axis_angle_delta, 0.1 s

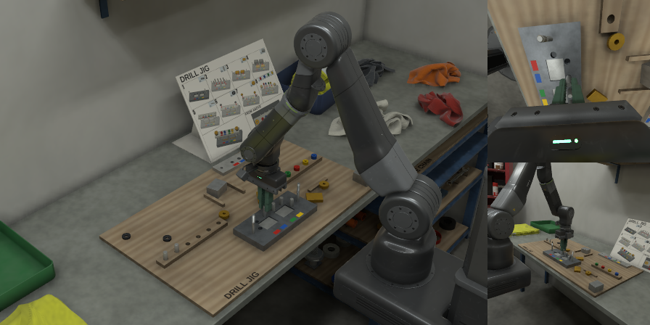R 472 32 71, 0 0 -100, 100 1 0, 10. Base. Camera -458 1136 1163, 56 -62 -55, -74 -68 0

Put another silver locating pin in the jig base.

position: 0.0 0.1 -0.3; gripper: 0.0
base: 0.0 0.0 0.0
